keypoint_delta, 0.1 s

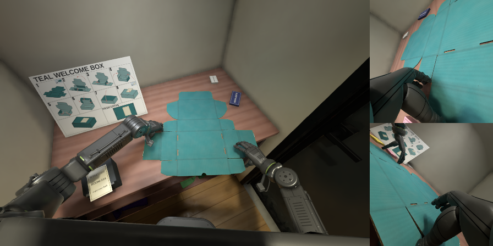R 253 656 289, -23 88 40, -44 -47 77, 81, tips 14 -11 103, 18 89 104, 3 90 105, -11 90 102, -24 88 86. L -149 669 400, -17 99 1, -61 -9 -79, 81, tips 13 10 103, 18 -87 105, 3 -94 104, -11 -90 102, -24 -88 86. Base. Head 3 54. Camera 1504, 0 81 58, 100 0 0

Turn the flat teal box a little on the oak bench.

R500500499498500501499500501t502502501 L502503502498497499499500498i502495498m500503501
